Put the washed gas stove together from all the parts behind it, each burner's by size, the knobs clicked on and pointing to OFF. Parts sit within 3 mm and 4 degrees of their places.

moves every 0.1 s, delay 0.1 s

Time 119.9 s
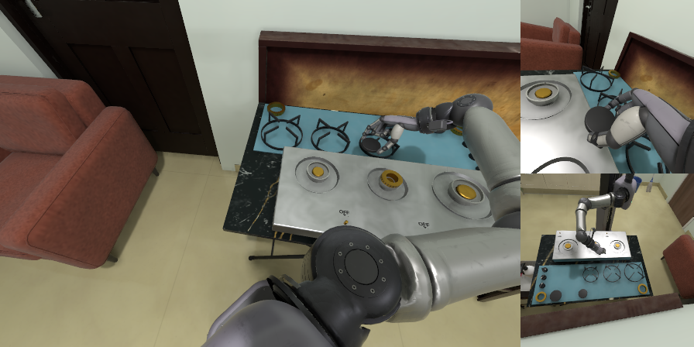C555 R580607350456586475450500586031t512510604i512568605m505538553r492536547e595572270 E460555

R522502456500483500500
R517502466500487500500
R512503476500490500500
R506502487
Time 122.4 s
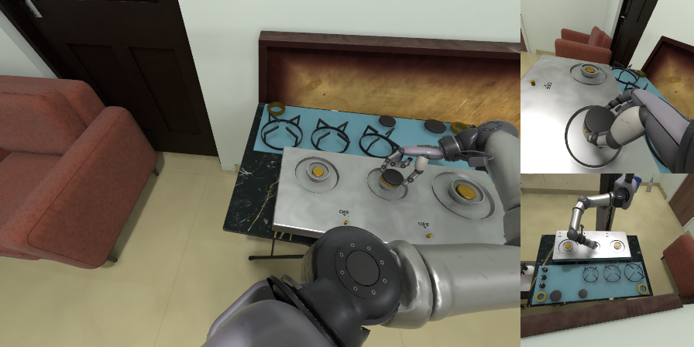C555 R590615330463585463429500571031t512510604i512568605m505538553r492536547e596574264 E460555

Rt502516498i502484498
R499499500t500506500i500494500
Rt500499500i500501500
Rt500498500i500502500
Rt500497500i500503500
R498497500t500496500i500504500
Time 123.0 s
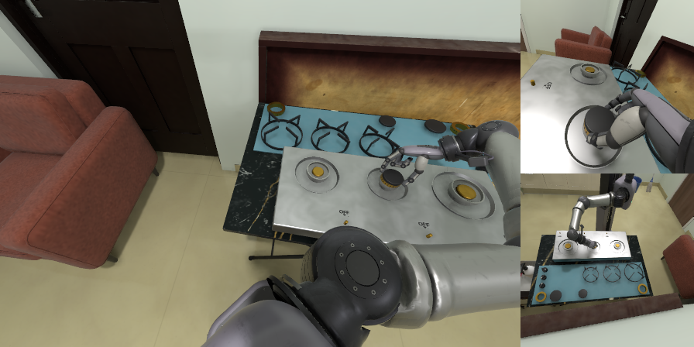C555 R591615330463585463429500571034t512508605i512570606m505538553r492536547e596574264 E460555

R498491500t500489500i500511500m500499504r500499504
R498483501t500483498i500517498m500500505r500499505
R496473504500502499500m500500506r500500506e500495500
R491465511500504499500m500500505r500499505
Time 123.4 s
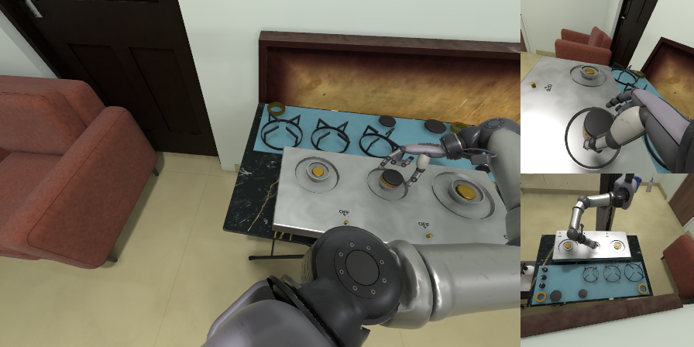C555 R590612330463585463429500571049t512498605i512581606m505537556r492535549e596573264 E460555

R481467525500510499500t501497500m500500504r500499504
R471475538500516499500m500499503
R464485548500520498500
R462491551500521498500m500500501
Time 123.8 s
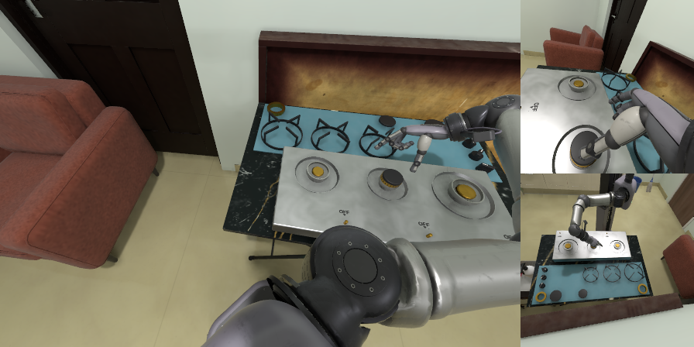C555 R585601338461586467437501578061t513489603i512588604m505537561r492534555e596569266 E460555

R461496552501522498500m500500501
R461499552501522498500
R461501552501522498500
R460502552501522498500
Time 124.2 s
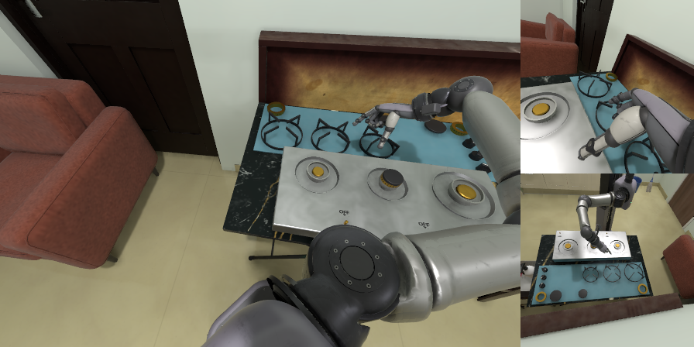C555 R571599357456587478460503592060t513489603i512588604m505537562r492534555e595566272 E460555

R460505552501522498500
R460506552501522498500
R461508552501522498500
R461509552501522498500
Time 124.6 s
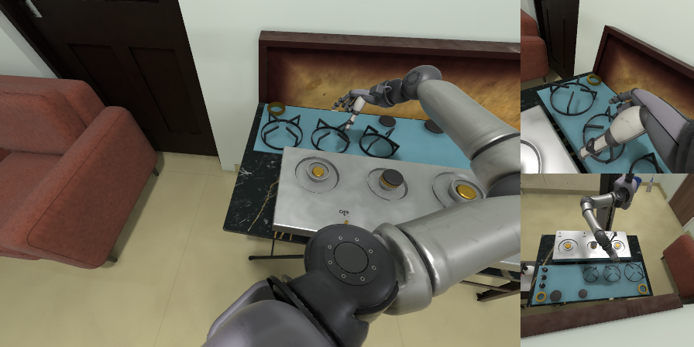C555 R557601376454588491486503599060t513489603i512588604m505536562r492534555e592562283 E460555

R461510551501522498500
R461512551501522498500
R461513551501522498500
R461515551501522498500
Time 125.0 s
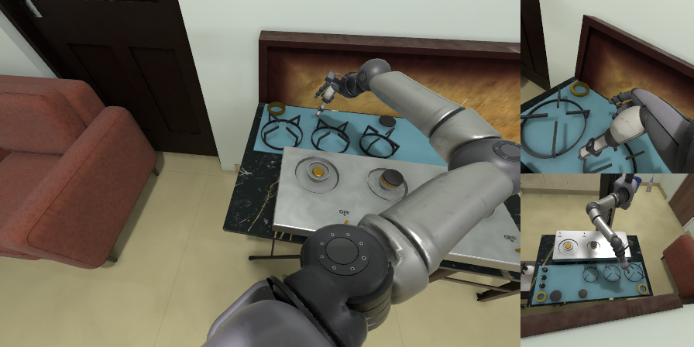C555 R544604395455589503513503599060t513489603i512588604m505536562r492534555e585563299 E460555

R462517551501522497500
R463519550501522497500
R463522549501522497500
R464525547501521497500
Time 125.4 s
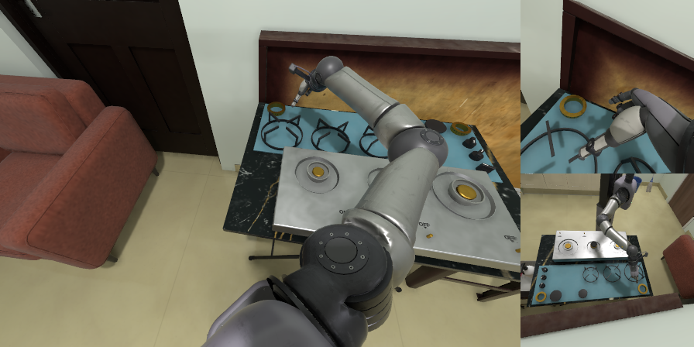C555 R530611414460590515539502592060t513489603i512588604m505536562r492534555e570574316 E460555

R468529541501518498500
R474530533501514498500
R484528521500510498500
R491523511500506498500
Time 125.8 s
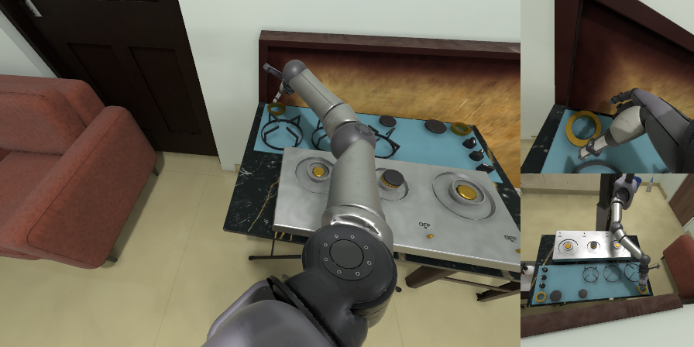C555 R519621429465591523558502581060t513489603i512588604m505536562r492534555e546581328 E460555

R497514504
hold
hold
hold
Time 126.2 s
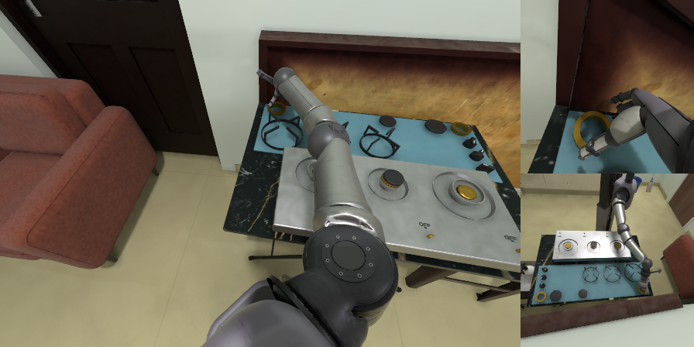C555 R516627433468591525562501578060t513489603i512588604m505536562r492534555e536583330 E460555

R500499499
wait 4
R500498498
R501498498
hold
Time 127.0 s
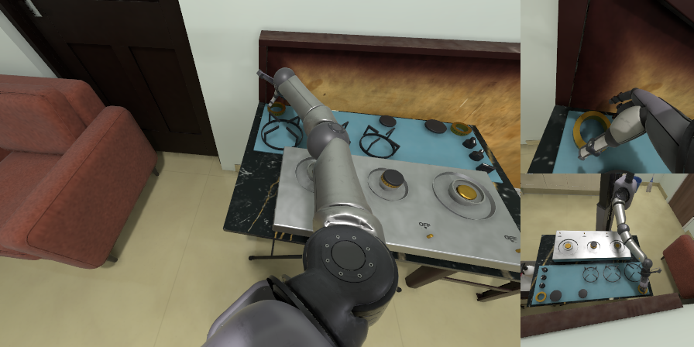C555 R517627433468591525562501578060t513489603i512588604m505536562r492534555e536583330 E460555

hold
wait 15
R499506498501501500500
R499512498
R499517498501501499500
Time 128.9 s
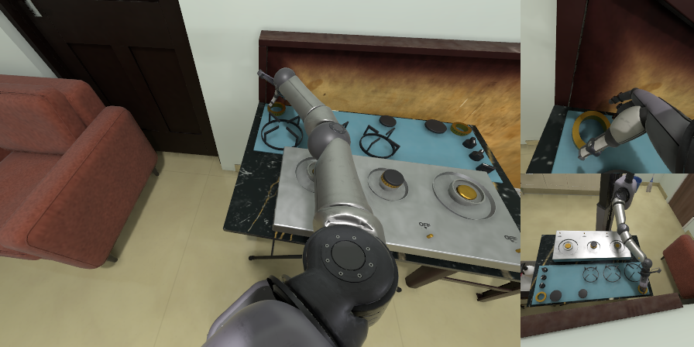C555 R517628433468591525563500578060t513489603i512588604m505536562r492534555e537583330 E460555

R500517499500501499500
R500516498
R500513498500501500500
R500510499
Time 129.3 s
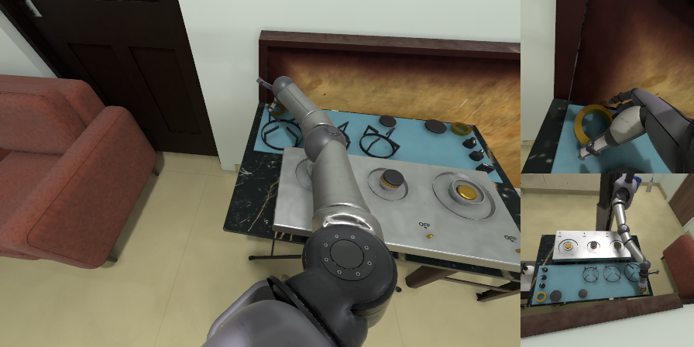C555 R517634432469591526564500577060t513489603i512588604m505536562r492534555e535585329 E460555

R500507499
R499504499
hold
hold
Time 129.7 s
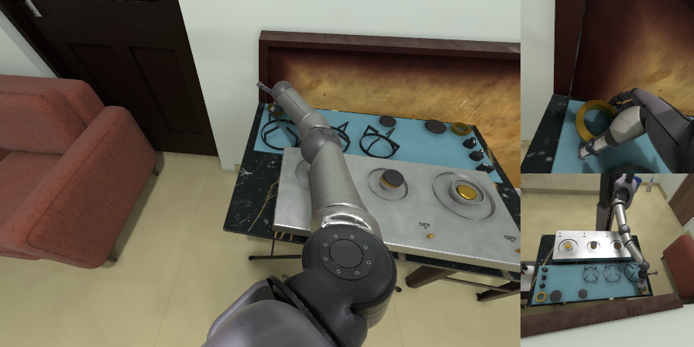C555 R517638432469591526564500577060t513489603i512588604m505536562r492534555e533587329 E460555

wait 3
R501498499500499500500t499505501i500490501
R501498499500498500500
Rt499507501i500491501
R500499499t500504501i500497501
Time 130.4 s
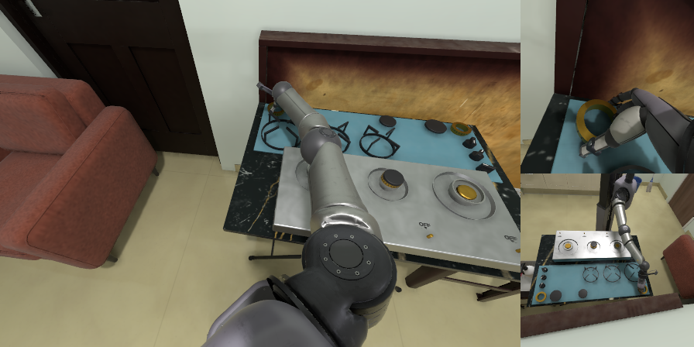C555 R517638432469591526563500577053t513493604i512581605m505536562r492534555e533587329 E460555

Rt501510502i501490502m500500499
Rt501517502i501482501m500500497r500500498
Rt501523502i502476500
Rt500523502m500500497r500500497
